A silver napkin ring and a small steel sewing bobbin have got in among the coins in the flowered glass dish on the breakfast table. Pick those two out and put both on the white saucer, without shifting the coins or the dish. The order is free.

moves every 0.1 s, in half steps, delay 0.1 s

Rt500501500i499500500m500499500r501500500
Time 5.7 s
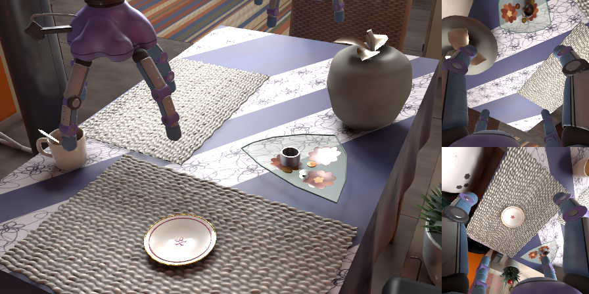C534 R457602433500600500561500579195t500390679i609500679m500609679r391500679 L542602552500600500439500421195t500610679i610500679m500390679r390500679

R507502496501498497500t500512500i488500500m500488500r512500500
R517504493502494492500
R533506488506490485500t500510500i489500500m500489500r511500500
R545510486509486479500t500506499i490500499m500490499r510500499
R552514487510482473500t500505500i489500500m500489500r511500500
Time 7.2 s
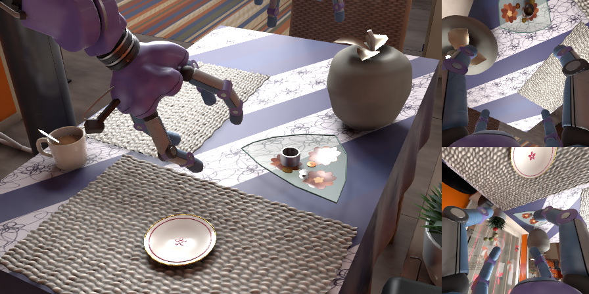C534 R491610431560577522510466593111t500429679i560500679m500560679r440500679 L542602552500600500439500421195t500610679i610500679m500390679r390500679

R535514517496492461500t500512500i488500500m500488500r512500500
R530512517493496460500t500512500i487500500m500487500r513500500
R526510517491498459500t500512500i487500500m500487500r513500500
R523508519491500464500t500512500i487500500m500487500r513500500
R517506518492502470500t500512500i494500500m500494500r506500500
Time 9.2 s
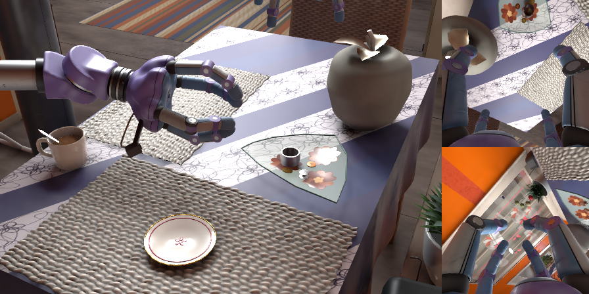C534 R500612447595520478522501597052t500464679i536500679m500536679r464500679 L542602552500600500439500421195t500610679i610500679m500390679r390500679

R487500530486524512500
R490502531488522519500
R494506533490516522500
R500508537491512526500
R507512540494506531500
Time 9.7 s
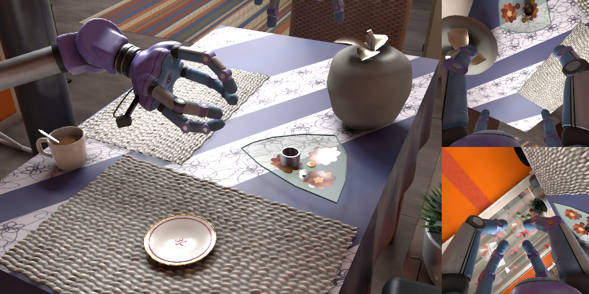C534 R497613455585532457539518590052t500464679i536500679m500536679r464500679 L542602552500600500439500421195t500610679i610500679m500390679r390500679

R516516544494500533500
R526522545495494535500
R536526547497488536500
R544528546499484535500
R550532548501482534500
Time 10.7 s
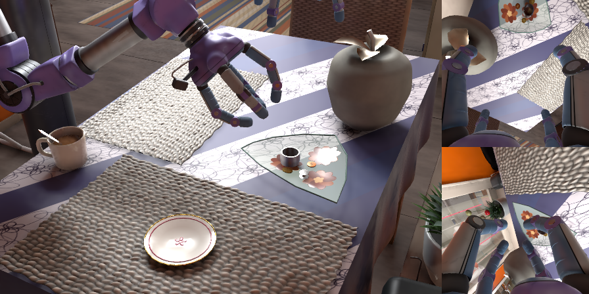C534 R519630480561575476496533594052t500464679i536500679m500536679r464500679 L542602552500600500439500421195t500610679i610500679m500390679r390500679

R555540545503474530500
R551542542503474530500
R548542540502476529500
R541542536502478529500
R537544532502478531500
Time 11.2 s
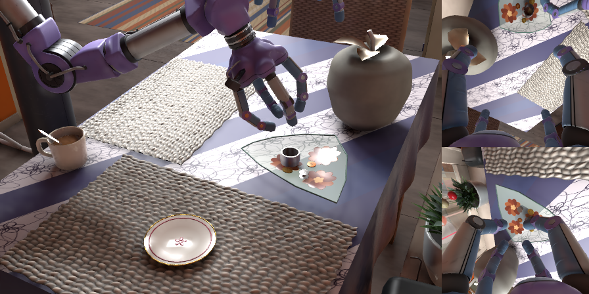C534 R531642491542590490466525591052t500464679i536500679m500536679r464500679 L542602552500600500439500421195t500610679i610500679m500390679r390500679

R529544527503480533500
R522544522503482533500
R512542516504484532500
R503538510503486530500
R496532505501488527500
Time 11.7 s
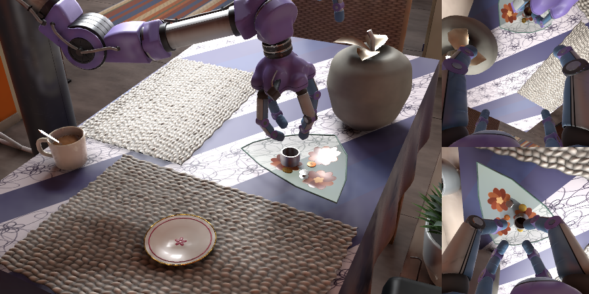C534 R535654497514599498446509584052t500464679i536500679m500536679r464500679 L543602552500600500439500421195t500610679i610500679m500390679r390500679

R489526501501492522500
R490520499503496517500
R494512497501498511500
R496506498501498506500
R497502499499498503500
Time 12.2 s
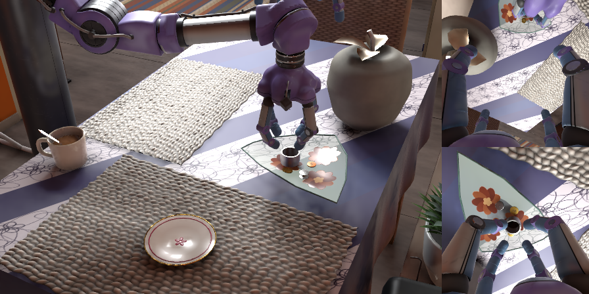C534 R533659497500600500442500581052t500464679i536500679m500536679r464500679 L542602552500600500439500421195t500610679i610500679m500390679r390500679

R500500500
hold
hold
R505510502
R511522503
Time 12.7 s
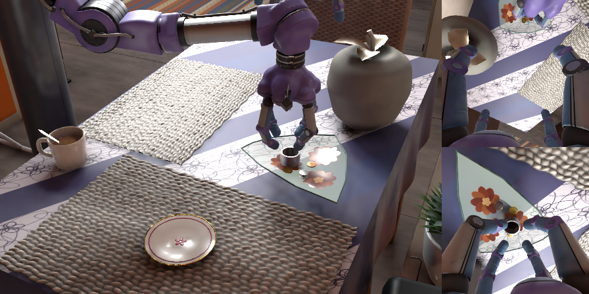C534 R533660497500600500442500581052t500464679i536500679m500536679r464500679 L542602552500600500439500421195t500610679i610500679m500390679r390500679

R513536502
R510544501
R507540501
R503528501
R500512500501500497500
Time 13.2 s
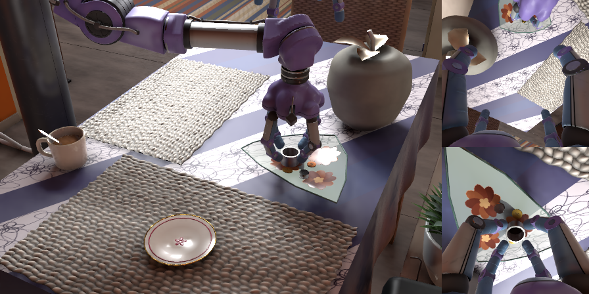C534 R535669498499600500442500581052t500464679i536500679m500536679r464500679 L542602552500600500439500421195t500610679i610500679m500390679r390500679

hold
R502500499
Rt500506500i495500500m500495500r505500500
hold
Rt500506500i495500500m500495500r505500500
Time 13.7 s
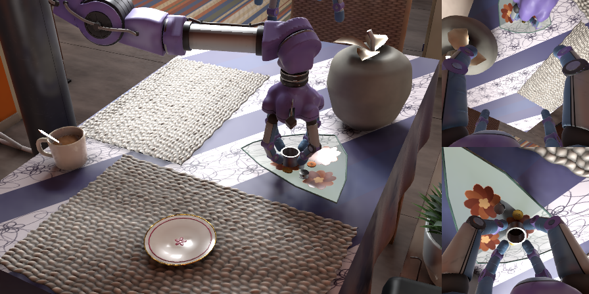C534 R535669497500600500442500581045t500468679i533500679m500533679r467500679 L542602552500600500439500421195t500610679i610500679m500390679r390500679

Rt500506500i495500500m500495500r505500500
Rt500506500i495500500m500495500r505500500
Rt500506500i500500499m500495500r500500499
Rt500503498i496500498m500497498r504500498
Rt500505497i492500496m500493496r508500496
Rt500504497
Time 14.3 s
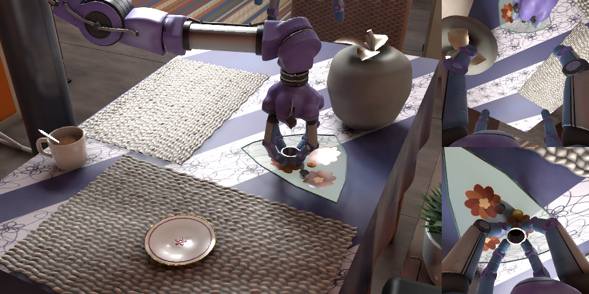C534 R535669497500600500442500581037t500473680i531500679m500529679r469500679 L542602552500600500439500421195t500610679i610500679m500390679r390500679

hold
Ri494501498r507500498
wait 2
R500492500
R500480500498500501500
R499458498
R495442496
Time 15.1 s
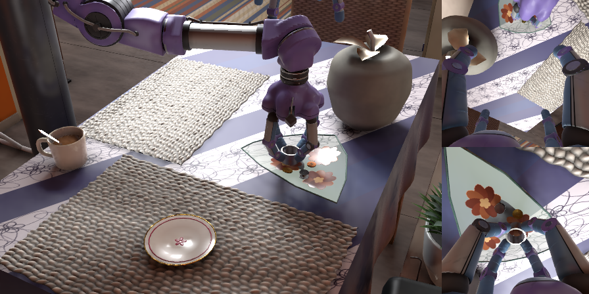C534 R535667497500600500442500581036t500473679i530500679m500529679r470500679 L542602552500600500439500421195t500610679i610500679m500390679r390500679

R481432479
R463432459
R444454438
R433482426
R426498418
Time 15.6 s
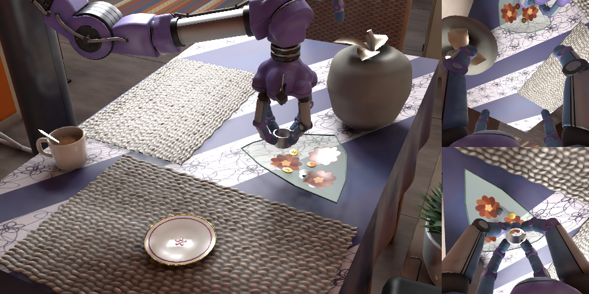C534 R526652488501600499442501581036t500473679i530500679m500529679r470500679 L542602552500600500439500421195t500610679i610500679m500390679r390500679

R425500416
R425500416
R428500417
R428500417
R425500416
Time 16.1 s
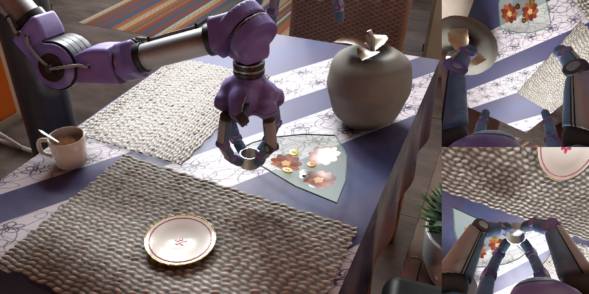C534 R507651467501600499442501581036t500473679i530500679m500529679r470500679 L542602552500600500439500421195t500610679i610500679m500390679r390500679

R425500416
R426500418
R427500420
R427500420
R427500420
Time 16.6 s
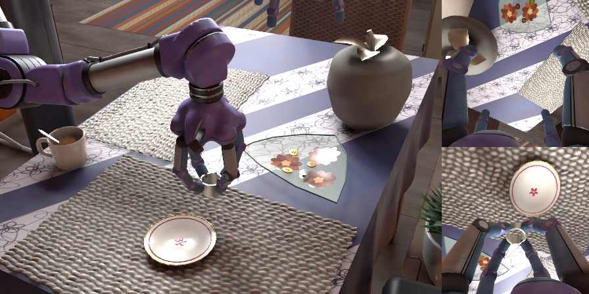C534 R487651446500600499441501581036t500473679i530500679m500529679r470500679 L542602552500600500439500421195t500610679i610500679m500390679r390500679

R430504420i495502498m501493497r507500497
R441518432
R455532449
R475536473
R491528492
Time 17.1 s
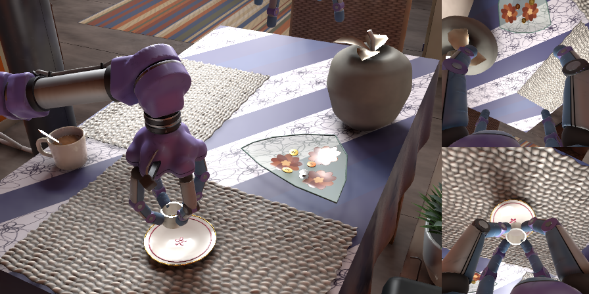C534 R471656429500600500442500581036t500473679i530500679m500529679r470500679 L542602552500600500439500421195t500610679i610500679m500390679r390500679

R498516501
hold
R500500500
hold
hold
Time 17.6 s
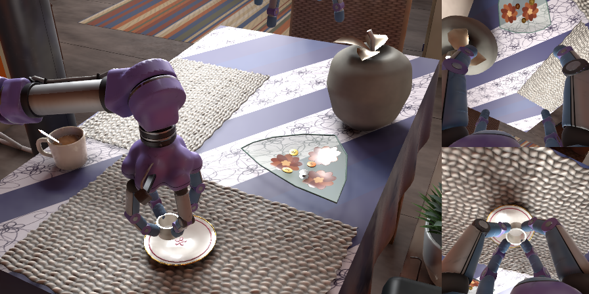C534 R471659429500600500442500581036t500473679i530500679m500529679r470500679 L542602552500600500439500421195t500610679i610500679m500390679r390500679

hold
R503510501
R504520500
R507530501
R507534501
R504530500
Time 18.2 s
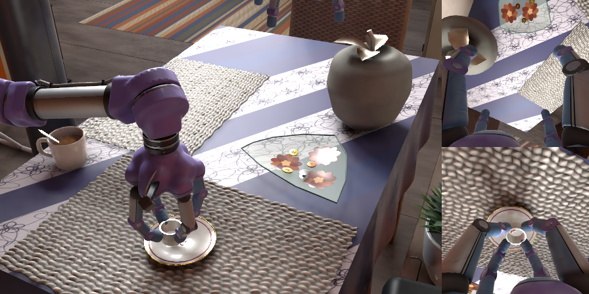C534 R472665429500600500442500581036t500473679i530500679m500529679r470500679 L542602552500600500439500421195t500610679i610500679m500390679r390500679

R502518499500500500500
R500508500
hold
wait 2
Rt500502499i497501499m501496498r504500498
R500500500502498499500t500501500i499500500m500499500r501500500
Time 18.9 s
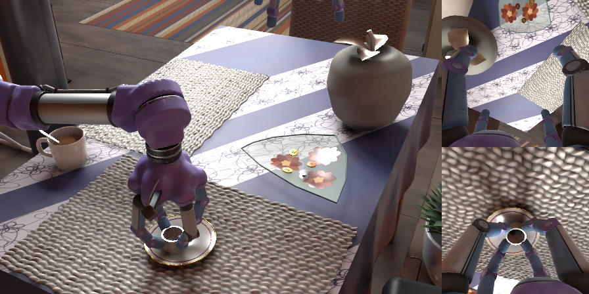C534 R472667429500600500442500581036t500473679i530500679m500529679r470500679 L542602552500600500439500421195t500610679i610500679m500390679r390500679

Rt500498500i502500500m500502500r498500500
R500496500500500500500t500496500i504500500m500504500r496500500
R500486500t500490500i508500500m500508500r492500500
R500474500i507500500m500507500r494500500
R500454500t500495500i502500500m500503500r497500500
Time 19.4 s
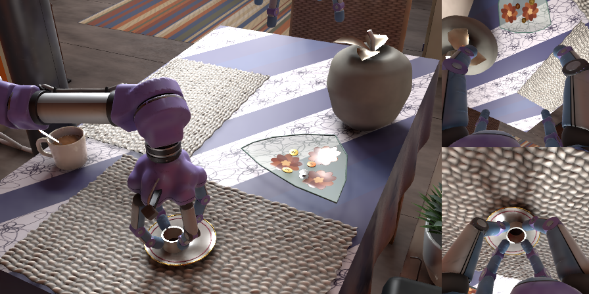C534 R472665429500600500441500581049t500466679i536500679m500535679r465500679 L542602552500600500439500421195t500610679i610500679m500390679r390500679

R505436504502496499500
R527434519502486495500
R551446538502476492500t500504500i495500500m500495500r505500500
R572472554502472492500t500504498i496500498m500496498r505500498
R581494562502470492500t500503500i496500500m500497500r504500500
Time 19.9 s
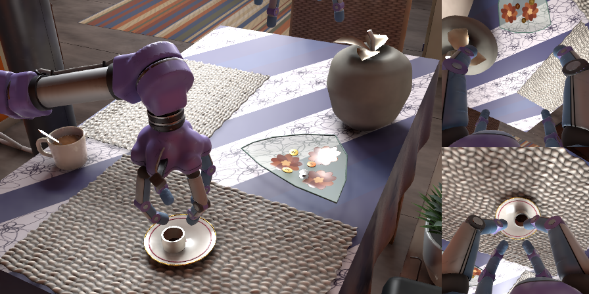C534 R480651434505600501432502573050t500465679i535500679m500535679r465500679 L542602552500600500439500421195t500610679i610500679m500390679r390500679

R586508566504470491500t500503499i496500499m500496499r504500499
R585508565503470489500t500500501i499500501m500500501r500500501
R585508565500470488500t500502499i497500499m500496499r504500499
R585508565500470488500t500499501i501500501m500501501r499500501
R585508565501470490500r499500500
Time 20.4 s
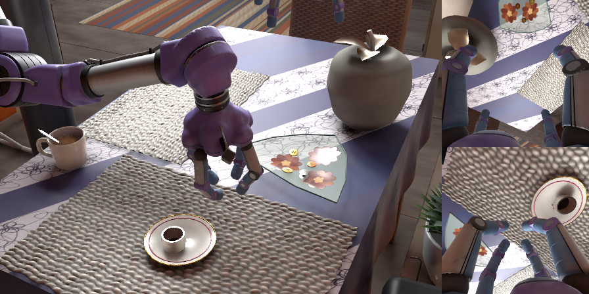C534 R503652451512599506415507552043t500468678i531500678m500531678r469500678 L542602552500600500439500421195t500610679i610500679m500390679r390500679

R585508565503472489500
R587508564502472487500
R586508562502470487500
R584508563500470488500
R583510561500474488500
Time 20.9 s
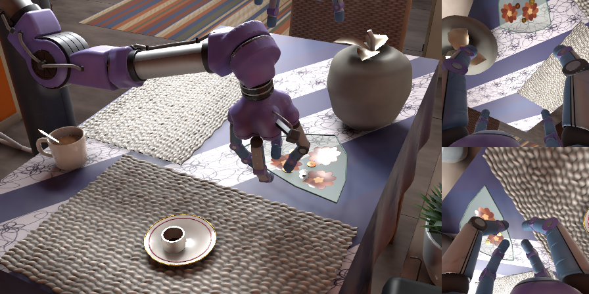C534 R526654468518598513405514527045t500467679i532500679m500532679r468500679 L542602552500600500439500421195t500610679i610500679m500390679r390500679

R572518554500482491500
R556526542
R532530523
R513528506
R501518497
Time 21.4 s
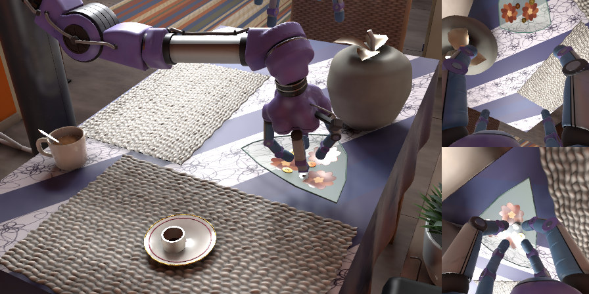C534 R540660479520597516403517516045t500467679i532500679m500532679r468500679 L542602552500600500439500421195t500610679i610500679m500390679r390500679

hold
hold
hold
R505504509502500499500
R513510518
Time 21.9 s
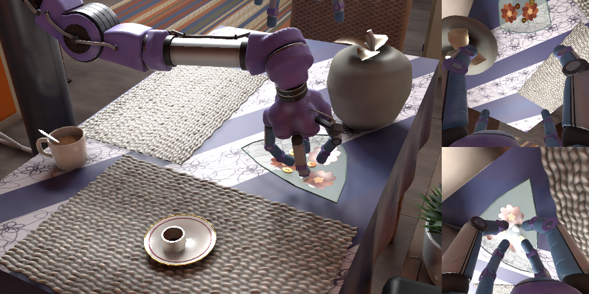C534 R540661478521597515403518517045t500467679i532500679m500532679r468500679 L542602552500600500439500421195t500610679i610500679m500390679r390500679

R520518532
R525526536
R519528529
R510528513499502498500
R501524502
